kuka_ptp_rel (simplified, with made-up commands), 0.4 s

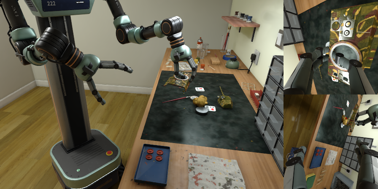R joints 23 -2 88 41 -90 -61, 589 -63 226, 25 69 -68, 25 63 73, 126, tips 0 -75 146, 12 74 147, -12 74 147. L joints 28 2 80 -4 -85 24, 649 279 174, 38 11 -92, -83 -41 -39, 0, tips 0 8 144, 12 -9 146, -12 -9 146. Torso joints 800. Camera 1142 -403 510, -69 57 -45, 65 76 -2

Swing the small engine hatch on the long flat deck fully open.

R: PTP_REL {A1 3.20, A2 -3.84, A3 -8.80, A4 7.16, A5 12.81, A6 0.42}
L: PTP_REL {A1 6.25, A2 -10.71, A3 -12.76, A4 -10.95, A5 5.16, A6 5.41}
